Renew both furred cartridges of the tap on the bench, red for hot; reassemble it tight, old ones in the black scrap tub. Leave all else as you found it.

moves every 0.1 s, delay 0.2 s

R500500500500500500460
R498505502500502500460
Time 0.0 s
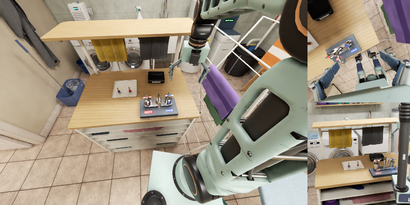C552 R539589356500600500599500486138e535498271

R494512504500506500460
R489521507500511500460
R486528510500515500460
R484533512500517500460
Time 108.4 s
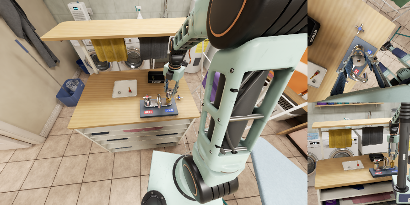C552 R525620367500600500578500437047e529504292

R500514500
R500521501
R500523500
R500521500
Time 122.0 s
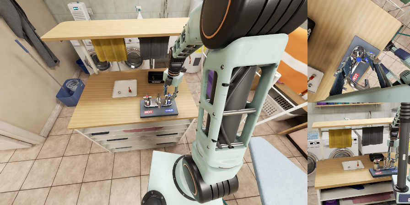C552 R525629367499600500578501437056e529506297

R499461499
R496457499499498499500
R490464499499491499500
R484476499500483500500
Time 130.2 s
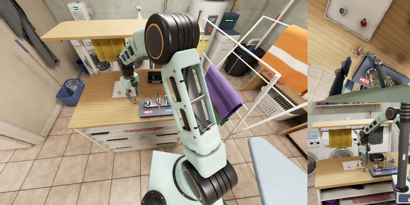C552 R463637372500600501564500577064e509522312

R537482486
R536484486
R530487488
R520491492
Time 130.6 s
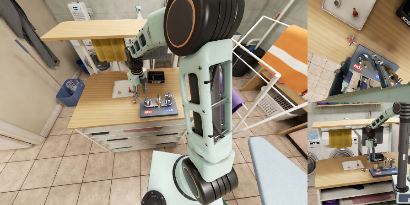C552 R478627367500600501564500577063e519511303

R510496496
hold
hold
hold
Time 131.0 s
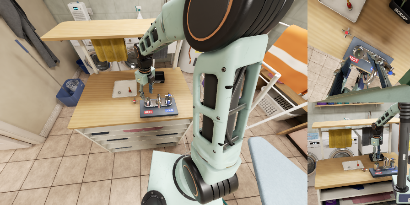C552 R487622363500600501564500577063e524507297

R500509500
R500518500
R500525500
R500528500
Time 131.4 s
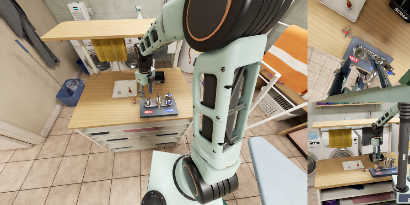C552 R487624363500600500564500577063e523508298

R500526500
R500521500
R500511500
R500504500
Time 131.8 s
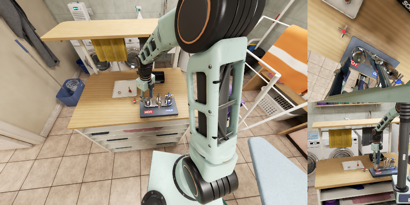C552 R487635363500600500564500577063e521511303

hold
R500500500500501500460
R500499500500501500460
R500499500500500500460
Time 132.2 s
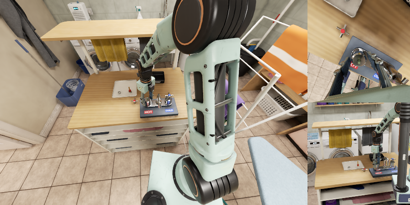C552 R487638363500600500564500577063e521512305

R500500500500500500460
R500500500500500500490
R500500500500500500490
R500500500500500500490
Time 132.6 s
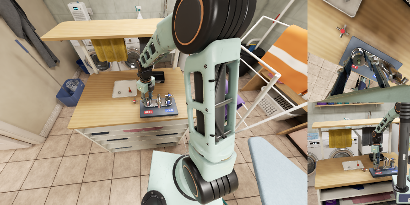C552 R487638363500600500565500576047e521512304

hold
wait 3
R500490500
R500479501
R500469500
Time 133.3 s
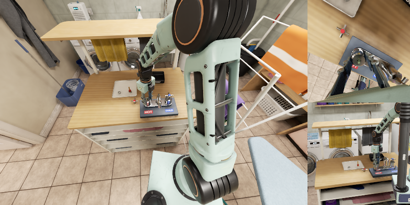C552 R487638363500600500565500576047e521512304

R500464500
R500462500
R500463502
R499475511
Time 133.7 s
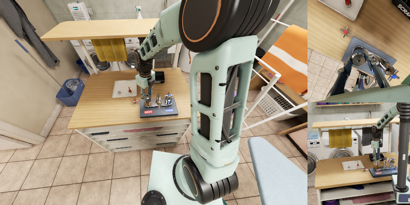C552 R487626363500600501565500576047e523508298

R498490522
R497513530e490515526
R496530532
R496538534
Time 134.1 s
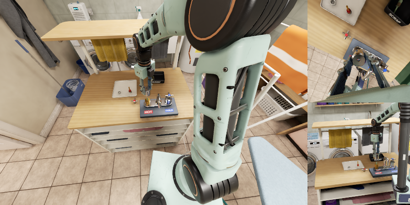C552 R487615368500600500565500576047e524507298

R497539534
R498539533
R498539530
R499537519
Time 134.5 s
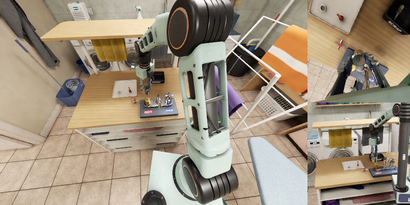C552 R485630382500600499565500576047e519519313

R499533508
R499524501
R500516500
R501508500
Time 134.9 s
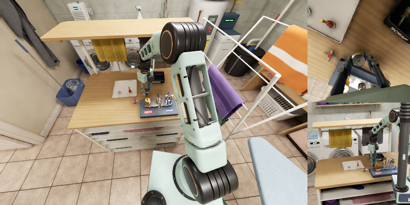C553 R484646391500600500565500576047e516530323

hold
hold
R500501499500500500516
hold
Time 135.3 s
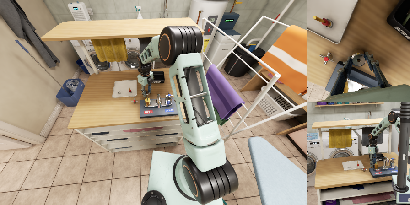C552 R484650391500600500565500576047e516531325

hold
hold
hold
hold
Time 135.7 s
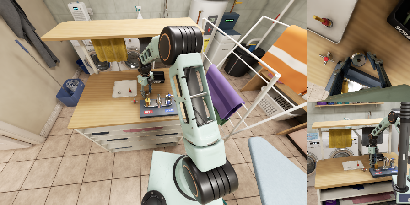C552 R484650390500600500565500576063e516531324

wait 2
R500491501500510500500
R500481501500522500500
R500471500500534500500
R500465499500543500500
R500463496500548500500
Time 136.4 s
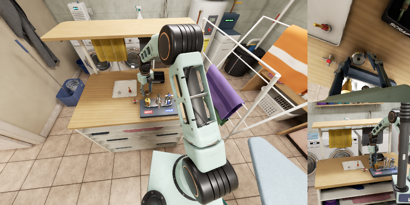C553 R484647391500600500573500569063e515529323

R500466491500551500487
R501477489500551500500
R501487489500550500500
R501493489500550500500
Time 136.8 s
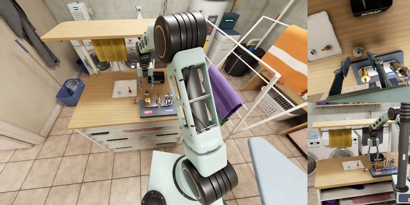C552 R485631389500600500600500500061e512522315

R501494488500550500500
R501495486500550500500
R502496484500551500500
R502496483500551500500
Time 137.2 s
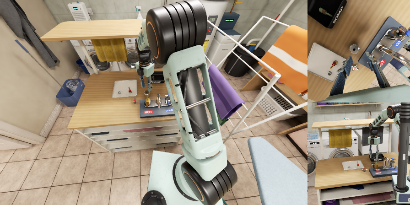C552 R485627384500600500574500432050e508518308

R502496483500551501500
R502497483499551500500
R502497484499550500500
R501498483500550500500
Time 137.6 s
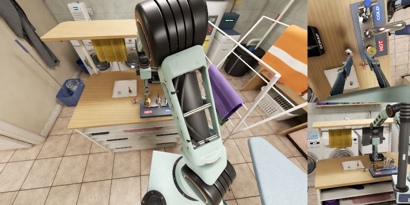C552 R486625376500600501505501400050e505515300

R501497482500551500500
R501497484500549500500
R502497484500547500500e490497483
R502497487500539500500e491498486
